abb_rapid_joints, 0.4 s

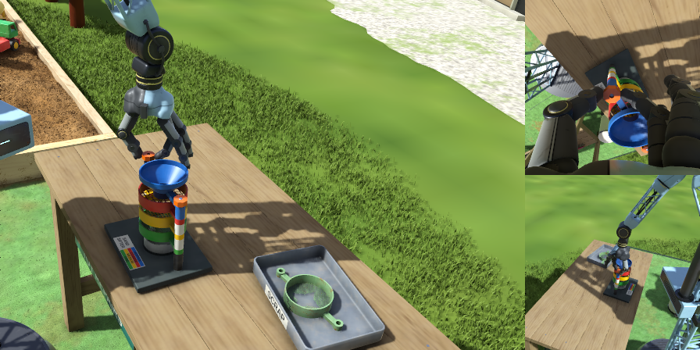R joints -51 27 12 126 -12 29 41, 305 452 991, 1 -1 -100, 85 53 0, 27, tips 0 -27 176, 30 95 176, 0 23 178, -30 95 176. Torso joints 584. Base. Camera 1096 -392 1652, -41 75 -52, 83 54 12
MoveAbsJ [-51.4,26.6,12.0,125.7,-12.0,28.9,41.0], vmax, fine, tool0;
g_MoveTo 27.4;
Set_thumb [0.0,-27.4,175.7];
Set_index [30.3,94.5,176.2];
Set_middle [0.0,23.4,177.8];
Set_ring [-30.3,95.4,176.1];
Set_torso [584.1];
Set_base [0.0,0.0,0.0];

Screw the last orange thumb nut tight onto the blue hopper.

MoveAbsJ [-41.6,28.3,23.4,125.9,-23.3,29.6,5.7], vmax, fine, tool0;
g_MoveTo 37.5;
Set_thumb [0.0,-32.0,175.5];
Set_index [30.3,94.2,176.3];
Set_middle [0.0,28.0,177.7];
Set_ring [-30.3,95.2,176.1];
